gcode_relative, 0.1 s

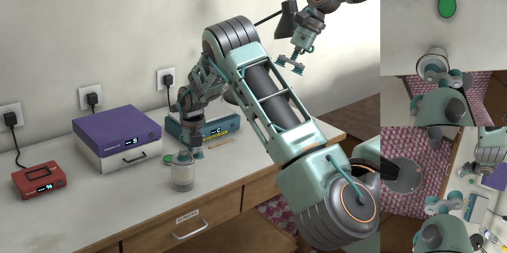R 449 -44 381, 7 41 -91, 81 50 29, 40. L 607 134 97, 1 1 -100, -32 -95 -1, 0. Camera -215 755 760, 70 -53 -48, -59 -81 3

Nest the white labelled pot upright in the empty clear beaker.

T2 G91 G1 X0.2 Y-0.1 Z-0.4 A0.6 B-0.2 C0.0 S0.0
